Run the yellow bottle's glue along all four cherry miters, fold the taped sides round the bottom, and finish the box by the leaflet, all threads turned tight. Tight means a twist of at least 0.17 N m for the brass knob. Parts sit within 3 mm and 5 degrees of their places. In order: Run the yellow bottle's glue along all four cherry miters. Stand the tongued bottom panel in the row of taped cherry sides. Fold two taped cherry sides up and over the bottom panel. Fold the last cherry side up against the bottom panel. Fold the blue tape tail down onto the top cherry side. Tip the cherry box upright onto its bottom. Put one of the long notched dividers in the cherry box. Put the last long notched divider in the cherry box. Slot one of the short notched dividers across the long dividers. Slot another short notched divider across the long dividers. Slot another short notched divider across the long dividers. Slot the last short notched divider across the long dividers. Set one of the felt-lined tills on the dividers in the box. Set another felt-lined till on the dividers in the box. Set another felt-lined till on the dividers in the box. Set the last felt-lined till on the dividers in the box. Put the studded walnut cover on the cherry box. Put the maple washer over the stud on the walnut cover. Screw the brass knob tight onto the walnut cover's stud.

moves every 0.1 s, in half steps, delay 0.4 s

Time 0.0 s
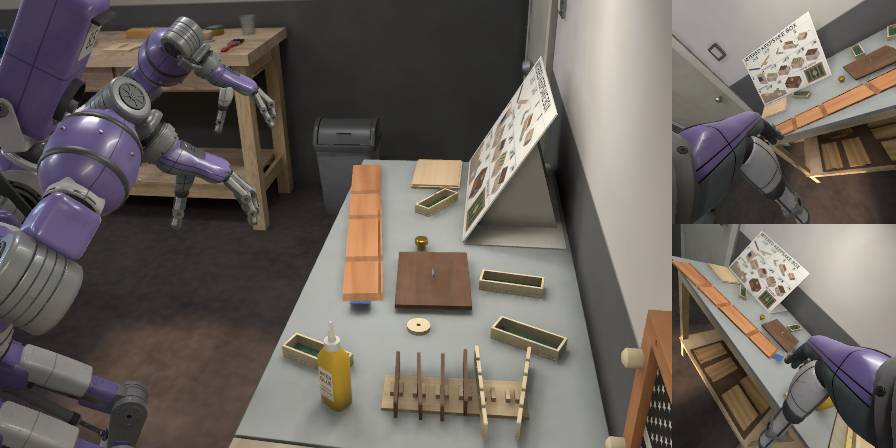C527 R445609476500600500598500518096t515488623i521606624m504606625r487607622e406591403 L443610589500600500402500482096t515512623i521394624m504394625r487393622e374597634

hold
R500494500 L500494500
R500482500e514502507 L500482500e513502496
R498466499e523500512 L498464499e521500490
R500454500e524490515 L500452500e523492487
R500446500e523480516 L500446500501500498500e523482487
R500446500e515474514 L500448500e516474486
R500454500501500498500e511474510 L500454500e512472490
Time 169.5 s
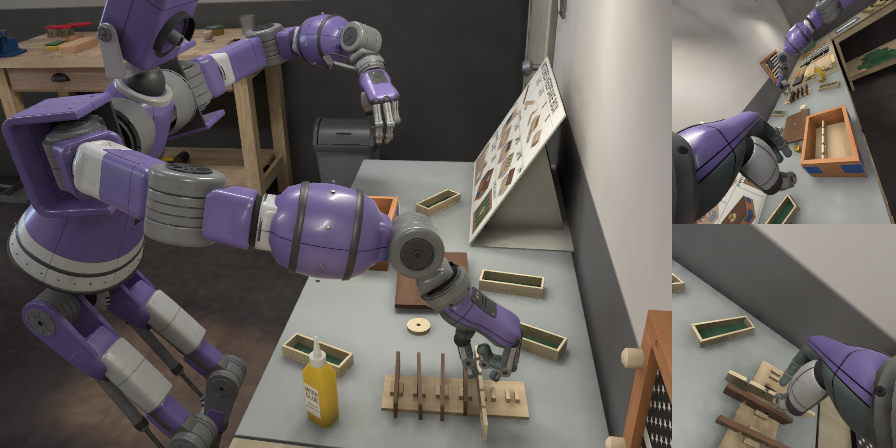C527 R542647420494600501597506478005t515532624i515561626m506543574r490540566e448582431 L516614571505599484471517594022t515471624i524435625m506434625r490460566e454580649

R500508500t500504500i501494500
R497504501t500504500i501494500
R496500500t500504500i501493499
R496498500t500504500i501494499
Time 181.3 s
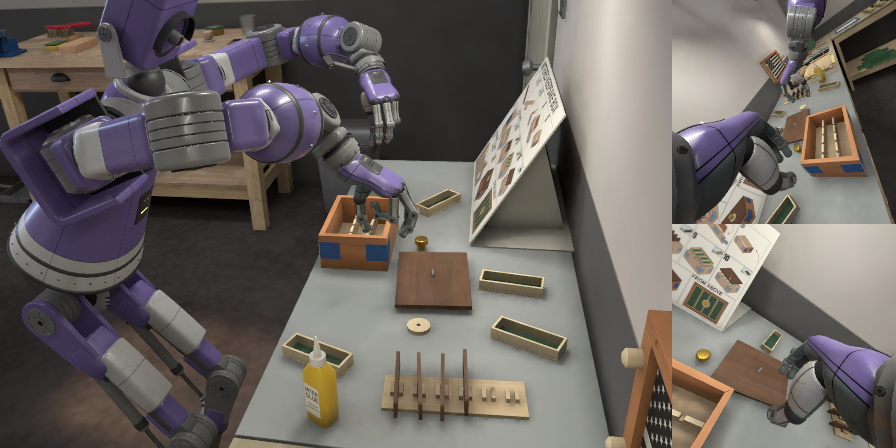C527 R514628492503600500596497472047t515517625i524579626m506579625r490540566e450561439 L516614571505598483471517594022t515471624i524435625m506434625r490460566e454580649

R530502398500496500500t500504500i500496500m500495500
R532508399500496500500m500499500
R531512401499494497500t500503499i500496499m500496499r500500499e478516482
R531518401t500502500i500499500m500499500r500500501 Le499494497
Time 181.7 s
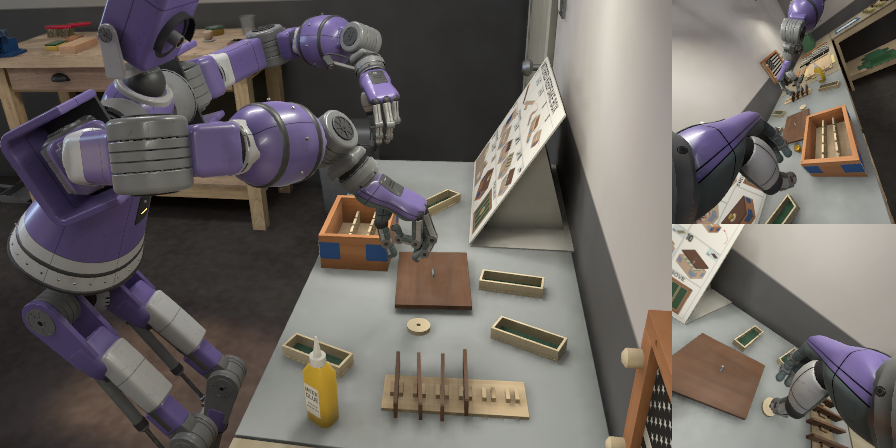C527 R521628471504600499597496475022t515527625i524564626m506564626r490540566e441564428 L516614571505598483471517594022t515471624i524435625m506434625r490460566e454580649

R532522399499496497500r500500501
R533530400499496497500i500501500m500501500r500500501
R530536407499496497500
R523544429498496499500
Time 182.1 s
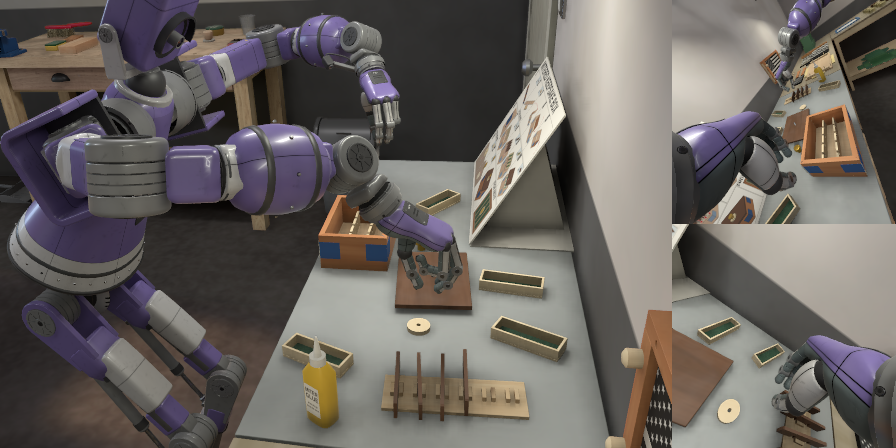C527 R528630450505600499598495479014t515532624i524560625m506560625r490540566e435568423 L516614571505599484471517594022t515471624i524435625m506434625r490460566e454580649

R516550452
R508536475498498499500
hold
hold
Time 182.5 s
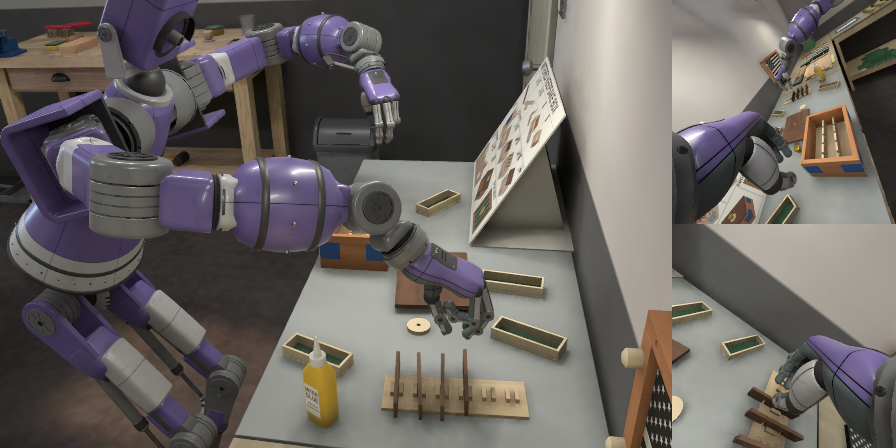C527 R534636430506600499598494481014t515532625i524561625m506561625r490540567e435574422 L516614571505599484471517594022t515471624i524435625m506434625r490460566e454579649

hold
hold
R499516502499498497500
R498532504500496496500
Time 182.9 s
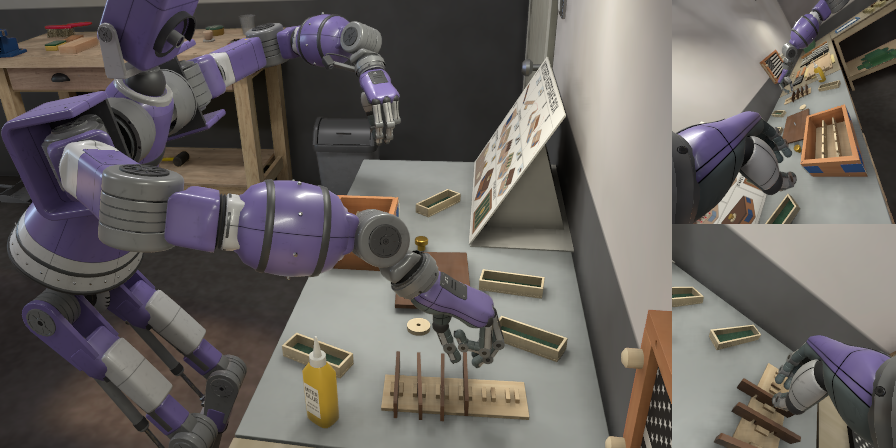C527 R536642425506600499598494483014t515532625i524561625m506561625r490540567e437578422 L516614571505599484471517594022t515471624i524435625m506434625r490460566e454579649

R498534504
R499524502499500497500e502504501
R500520500
R502518501
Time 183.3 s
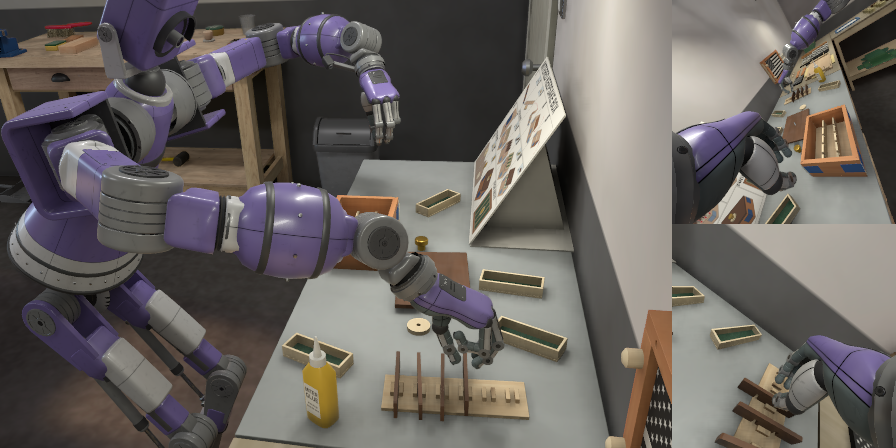C527 R536644425507600498598493484014t515532625i524561625m506561625r490540567e437579422 L516614571505599484471517594022t515471624i524435625m506434625r490460566e454579649

R500514500
hold
hold
Rt500504500i500497500m500498500
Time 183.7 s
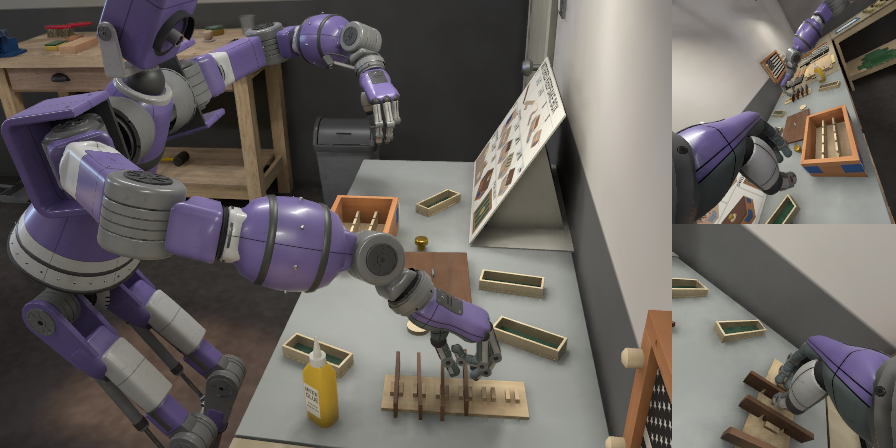C527 R536650426509600498598491484014t515532625i524561625m506561625r490540567e437581422 L516614571505599484471517594022t515471624i524435625m506434625r490460566e454579649

Rt500506500i500495500m500495500
Rt500506500i500495500
Rt500506500i500495500m500495500
Rt500506500i500495500m500495500
Rt500501499i500499500m500497500
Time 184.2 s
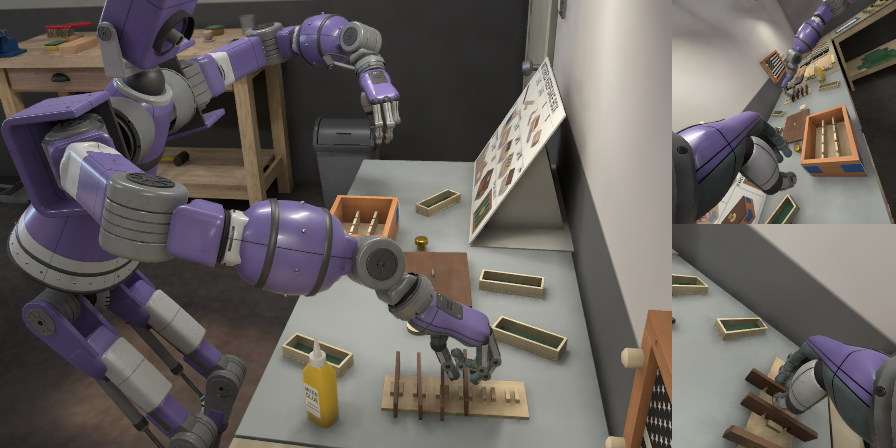C527 R536650426509600498598491484013t515533625i524560625m506561625r490540567e437581422 L516614571505599484471517594022t515471624i524435625m506434625r490460566e454579649

Rt500508497i499497498m500498498r500500499
Rt501515494i498494497m500495497r500500497
R500500500t502520492i498492497m499493496
R500490500i498492497r500500497
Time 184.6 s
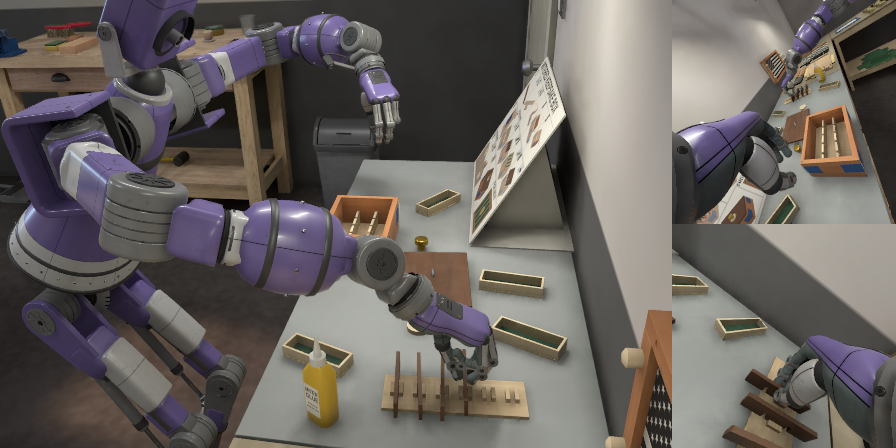C527 R536650426509600498598491484003t515538625i524555626m506556626r490540567e437581422 L516614571505599484471517594022t515471624i524435625m506434625r490460566e454579649

R500476500m499492496r500500497
R500450500t502517494i498491496r500500497
R500436500r500500497
R500452500
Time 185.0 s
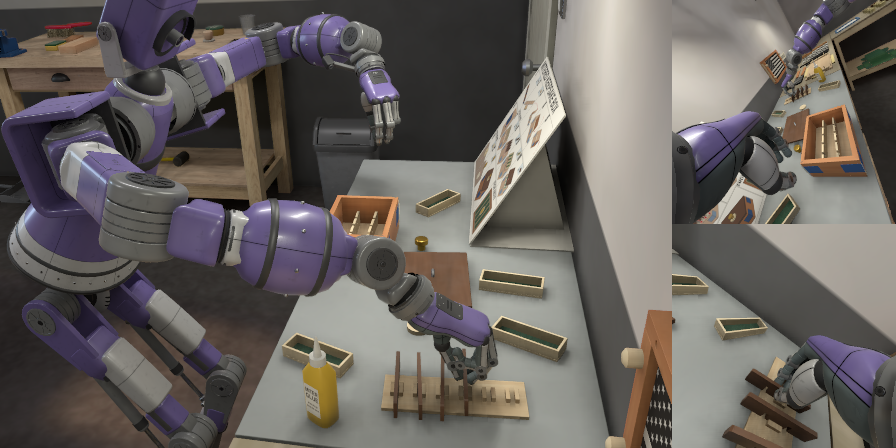C527 R536650426509600498598491484000t515540624i524555625m506555625r490540564e437581422 L516614571505599484471517594022t515471624i524435625m506434625r490460566e454579649

R500484500r500501497
hold
hold
R488482541500486500500r500501498e491484495
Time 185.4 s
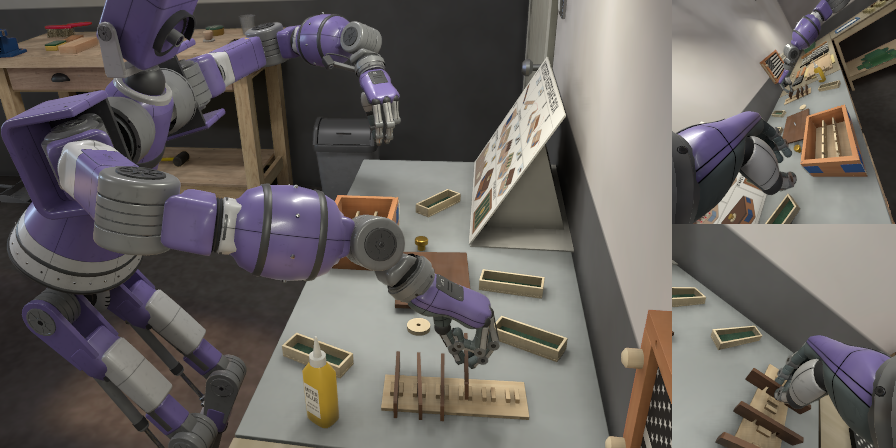C527 R536641426509600498598491484000t515540624i523555625m506555625r490540561e435578421 L516614571505599484471517594022t515471624i524435625m506434625r490460566e454579649

R476466582500474500500e482476495
R469456599500468500500e480478492
R469460599502466501500r500501499e485484494
R470464602502466501500e489478499
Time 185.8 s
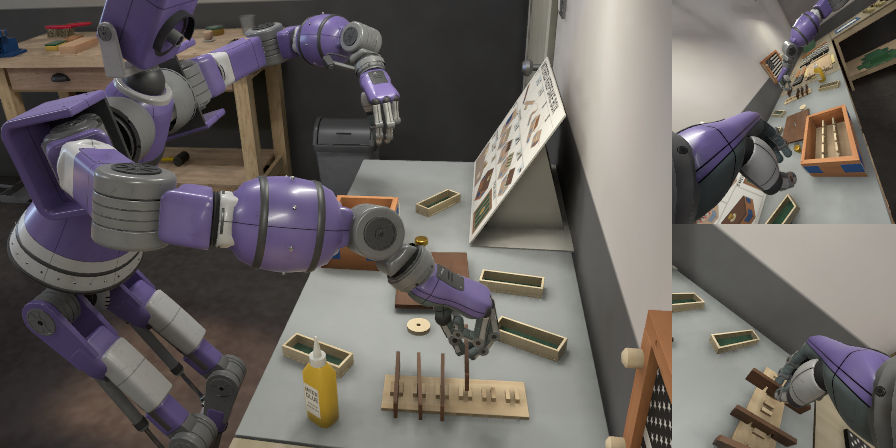C527 R536639426509600498598491484000t515540624i523555625m506555625r490541558e435577421 L516614571505599484471517594022t515471624i524435625m506434625r490460566e454579649

R469474603499466502500
R470482606499466502500
R473486610500466500500
R474496608502468501500
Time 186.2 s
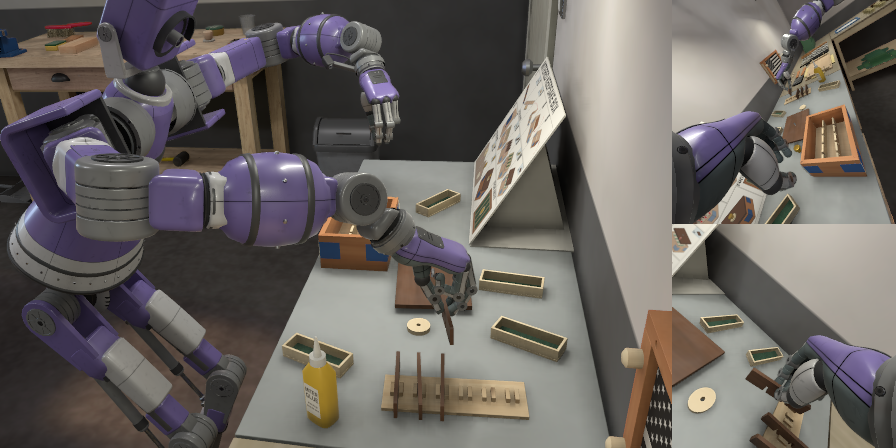C527 R530631444509600500599491505000t515540624i523555625m506555625r490542556e431573420 L516614571505598483471517594022t515471624i524435625m506434625r490460566e454579649

R474500608502468501500e525488517
R473500610502466501500
R473500610500466500500
R472502607500468500500
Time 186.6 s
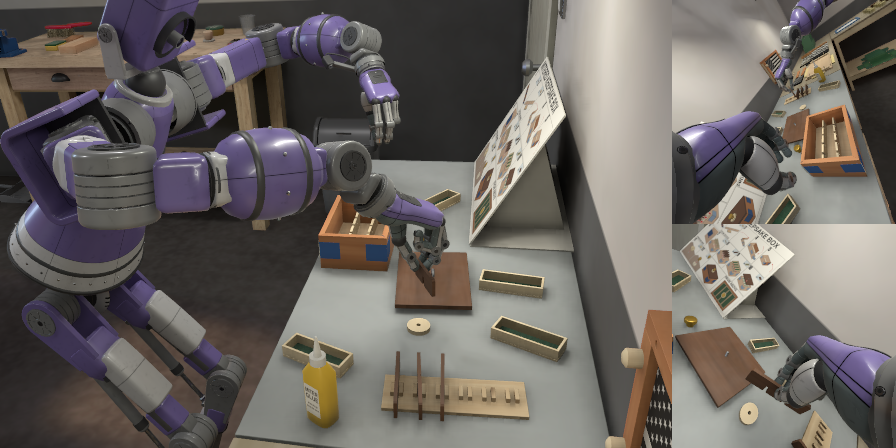C527 R524627466509600501595491529000t515540624i523555625m506555625r490543556e432570421 L516614571505599484471517594022t515471624i524435625m506434625r490460566e454580649

R473500605500468500500e538492531
R473500605502468501500e542490537
R472500607502468501500e547494544
R472500607500468500500e546496546
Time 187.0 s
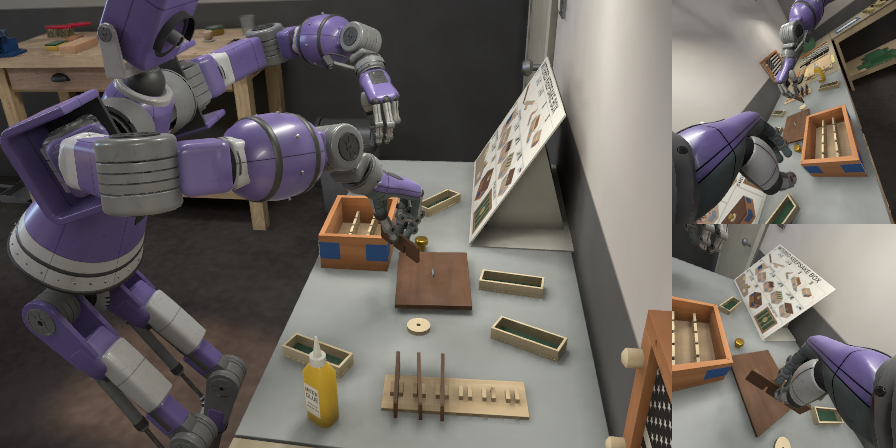C527 R518627489508600503585492551000t515540624i523555625m506555625r490543556e439568425 L516614571505599484471517594022t515471624i524435625m506434625r490460566e454579649

R471500609500466500500e548498552
R473504605502468501500e548502556
R473508601502470501500
R481522567500480500500
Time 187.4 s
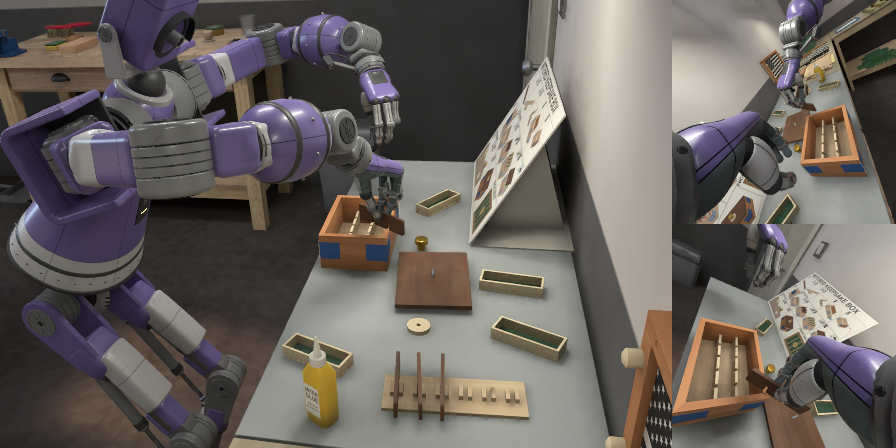C527 R511627512506600505571492569000t515540624i523555625m506555625r490543556e447567433 L516614571505599484471517594022t515471624i524435625m506434625r490460566e454579649

R491534536500488500500
R499524511
hold
hold
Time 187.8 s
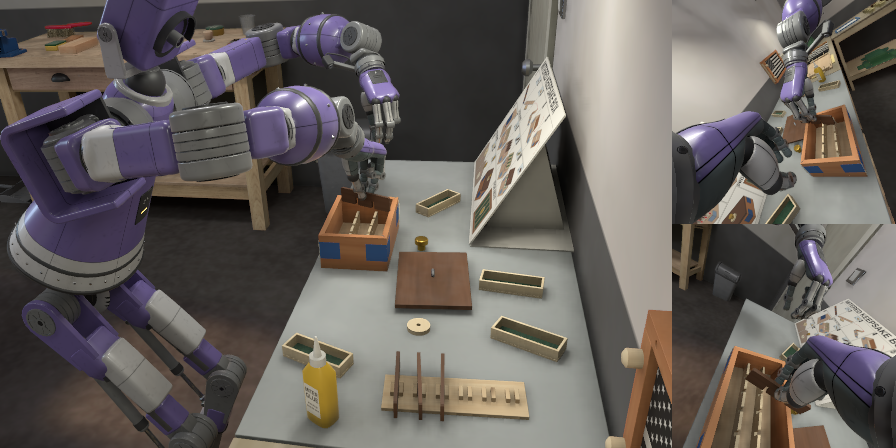C527 R505628534505600506554492584000t515540624i523555625m506555625r490543556e457567445 L516614571505599484471517594022t515471624i524435625m506434625r490460566e454579649

hold
R499510497
R499520497498500499500
R498522499498488499500
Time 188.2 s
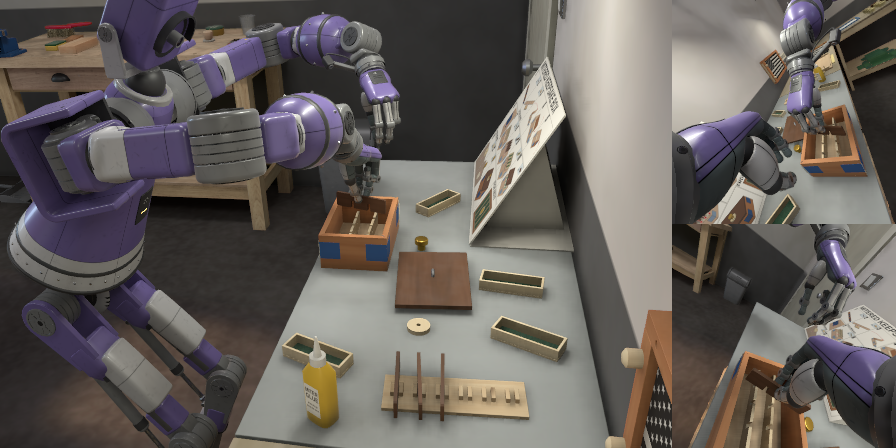C527 R504633538504600506549492587000t515540624i523555625m506555625r490543556e460570448 L516614571505599484471517594022t515471624i524435625m506434625r490460566e454579649

R500518500498472499500
R501516498498466499500
R501516498500464500500e507536504
R500518500502472501500
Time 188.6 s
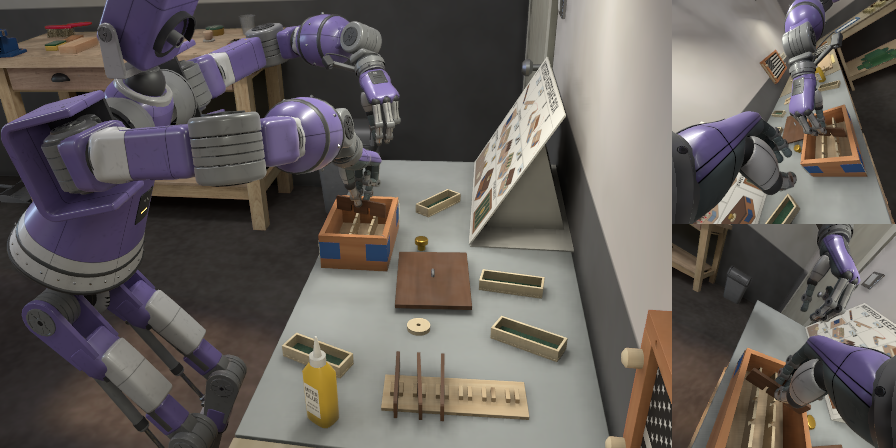C527 R504635538505600506548493587000t515540624i523555625m506555625r490543556e460571448 L516614571505599484471517594022t515471624i524435625m506434625r490460566e454579649

R500518500500482500500
R498512499500490500500
hold
R500500500
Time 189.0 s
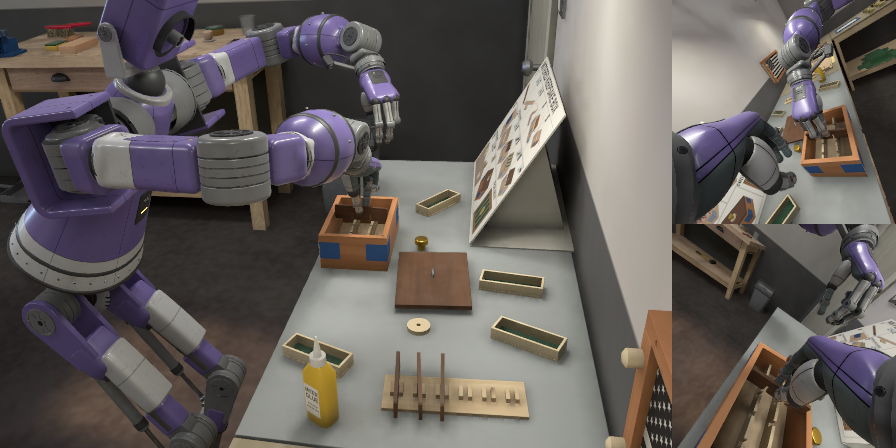C527 R504638538503600506526493596000t515540624i523555625m506555625r490543556e461577448 L516614571505599484471517594022t515471624i524435625m506434625r490460566e454579649

hold
R500502500
R500502500500498500500
R503504499499498502500
R503506499499498502500
R500508500
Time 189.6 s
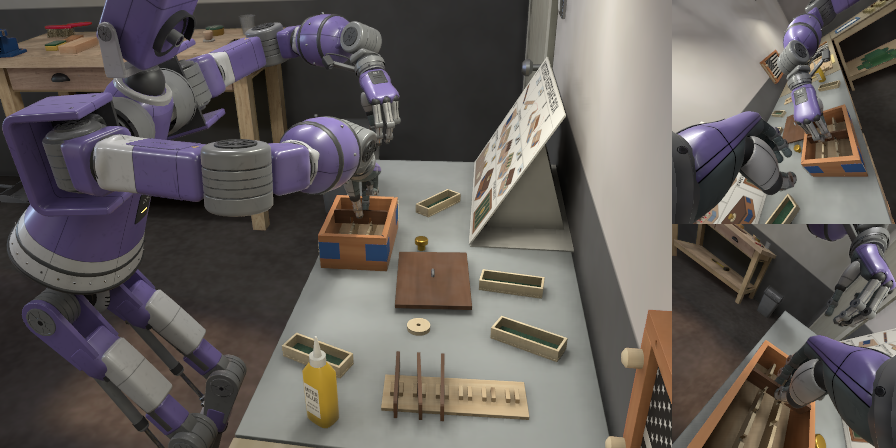C527 R503640538503600507520493598000t515540624i523555625m506555625r490543556e462581449 L516614571505599484471517594022t515471624i524435625m506434625r490460566e454579649

R500510500
R499512502
R501514503
R501516503t501512496i499494498m500494497
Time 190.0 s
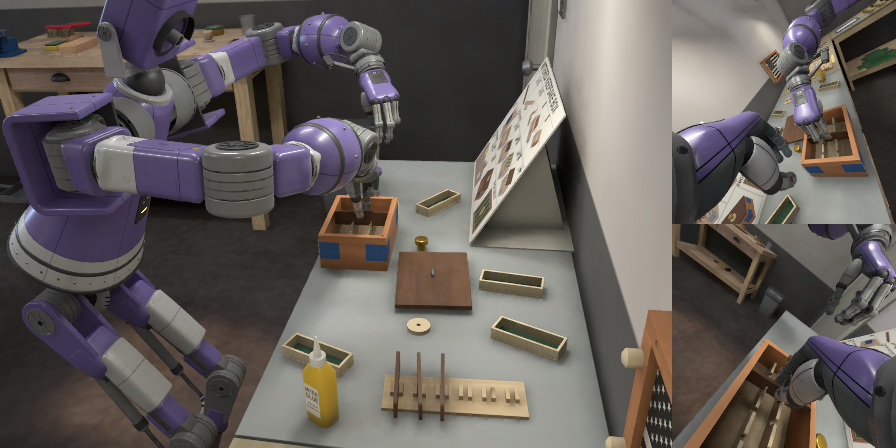C527 R504641538502600507519493598000t515540624i523555625m506555625r490543556e462582449 L516614571505599484471517594022t515471624i524435625m506434625r490460566e454579649

R501514503t500504499i500498499m500498499
R501508503t500499500i500501500m500501500
Rt500499500i500501500
Rt500498500i500502500m500502500
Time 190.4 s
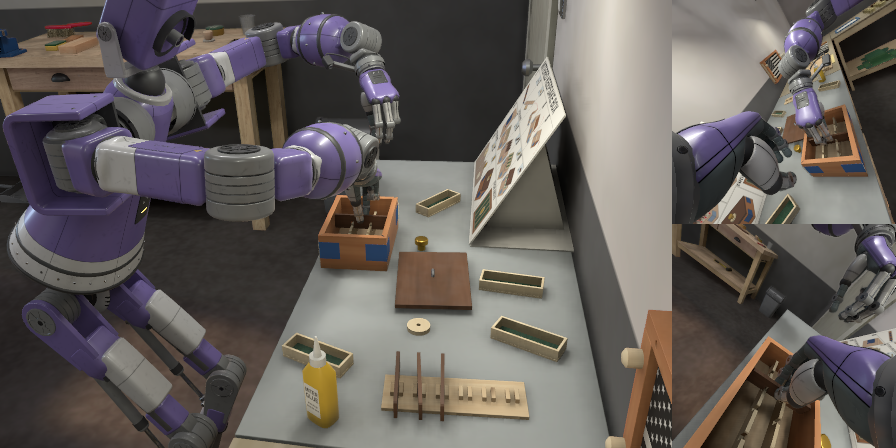C527 R504644538502600507519493598000t515540624i523555625m506555625r490543556e462584449 L516614571505599484471517594022t515471624i524435625m506434625r490460566e454579649

R500500500t500498500i500503500m500502500
Rt500494500i500505500m500505500r500499502
Ri500503500m500504500r500499505
Rt500496500i500502500m500502500r500499505
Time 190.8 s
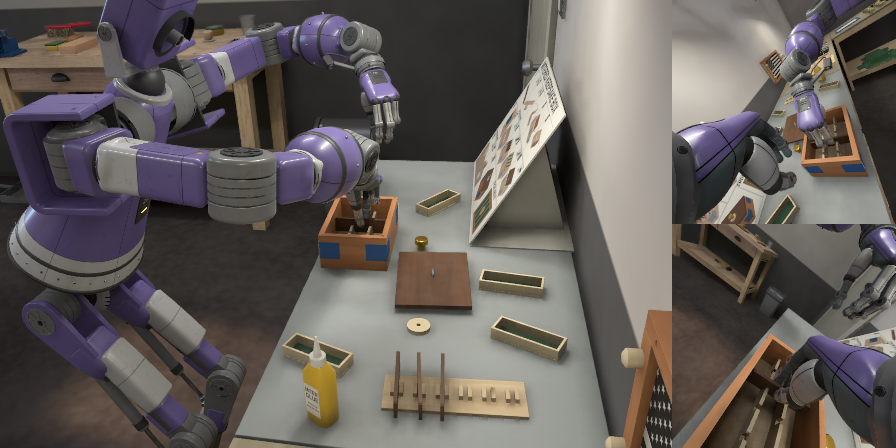C527 R504646539502600507519493598004t515538625i524557625m506557625r490543556e463585450 L516614571505599484471517594022t515471624i524435625m506434625r490460566e454579649

Rr500499506
R501492503497504501500r500499505
R501482503495510502500r500499504
R502478505492516503500r500499503
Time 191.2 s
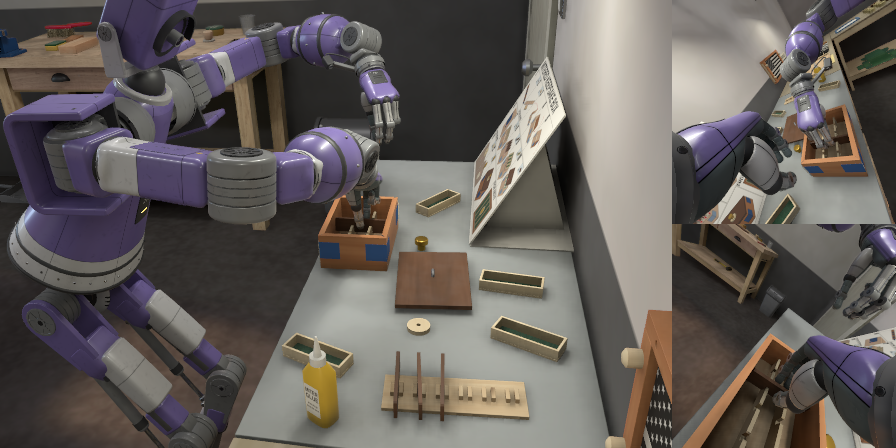C527 R504646539502600507519493598013t515533625i524561625m506561625r490542559e463585450 L516614571505599484471517594022t515471624i524435625m506434625r490460566e454579649

R503482508489524503500t500498500i500502500m500502500e507446522
R502490505492540503500t500493500i500507500m500507500r500500501e503424524
R501496503497556501500i500507500m500507500e496422521
R498498499500562500500e497464510
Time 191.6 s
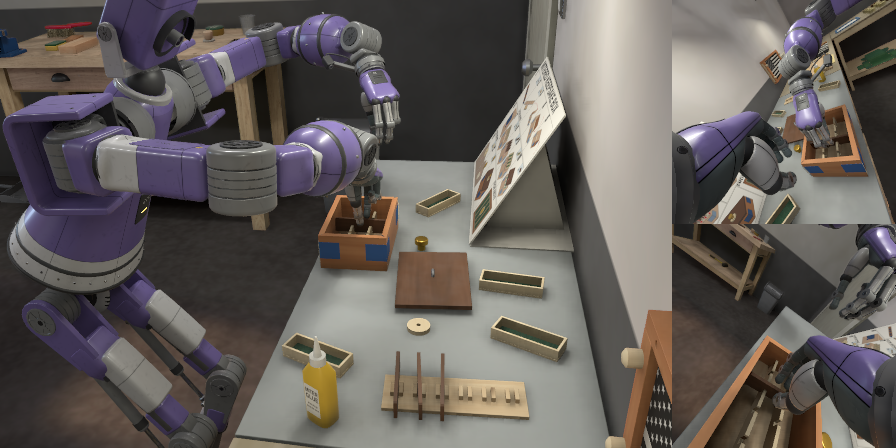C527 R504643539501600504523496597014t515532625i524561625m506561625r490540565e463582451 L516614571505599484471517594022t515471624i524435625m506434625r490460566e454579649

R496502500501570503500e504520497
R500500500500584500500e511554501 Le500500500
R503500499501594498500
R504496502501604498500
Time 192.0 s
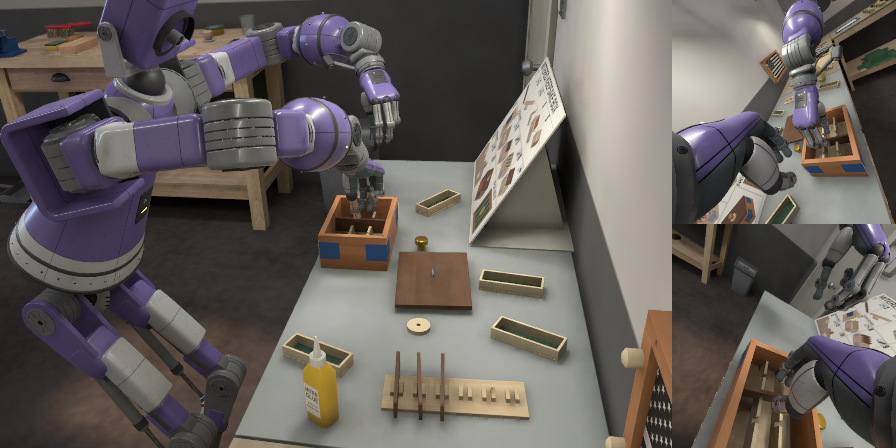C527 R504642540500600499553501585026t515526625i524567625m506567625r490540566e463569455 L516614571505599484471517594022t515471624i524435625m506434625r490460566e454579649

R501500503500602500500
R501502503499564502500
R502506501500524504500
R501510498500504504500
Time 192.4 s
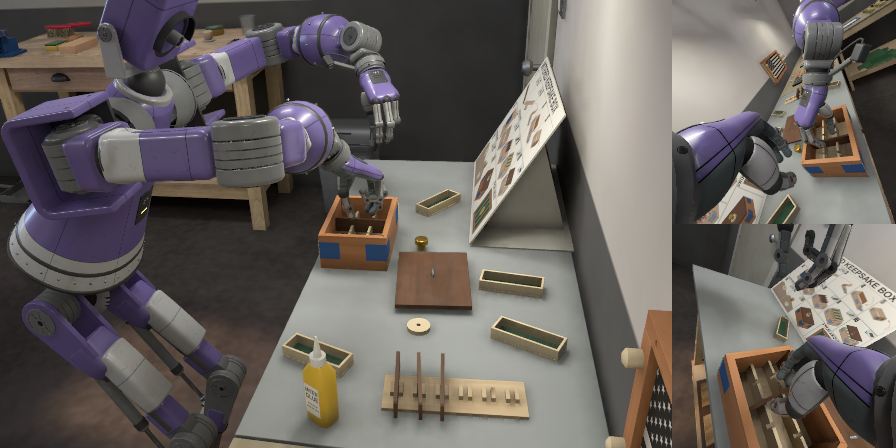C527 R504641539500600500592500539028t515525625i524568625m506568625r490540566e465575456 L516614571505599484471517594022t515471624i524435625m506434625r490460566e454579649

R498512499
R500514500
R500514500
R500514500
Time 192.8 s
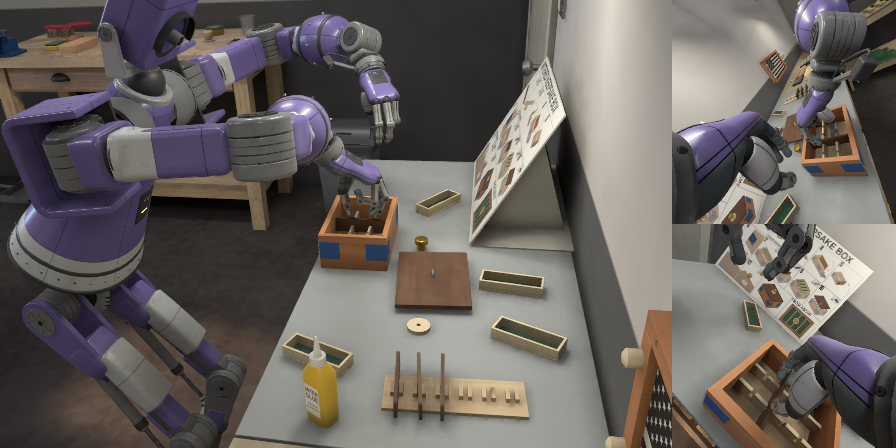C527 R505642540498600500600502501028t515525625i524568625m506568625r490540566e469577466 L516614571505599484471517594022t515471624i524435625m506434625r490460566e454579649

R500512500
R500512500
R500512500m500501500
hold
